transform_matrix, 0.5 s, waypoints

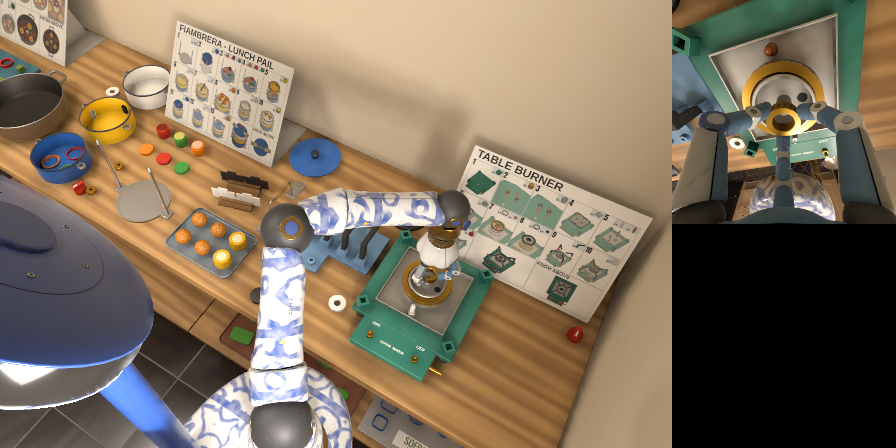R 545 -63 990, 0 2 -100, -70 -72 -1, 35, tips 0 -26 146, 22 12 145, -22 12 146. Base. Camera -115 -216 2079, 49 31 -81, 54 -84 1
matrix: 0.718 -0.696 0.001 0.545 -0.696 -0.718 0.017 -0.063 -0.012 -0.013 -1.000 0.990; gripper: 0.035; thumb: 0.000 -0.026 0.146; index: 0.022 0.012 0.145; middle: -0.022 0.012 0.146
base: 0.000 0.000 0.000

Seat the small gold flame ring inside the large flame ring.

matrix: 0.718 -0.697 0.000 0.545 -0.696 -0.717 0.017 -0.063 -0.012 -0.012 -1.000 0.973; gripper: 0.020; thumb: 0.000 -0.017 0.142; index: 0.014 0.006 0.142; middle: -0.011 0.005 0.141
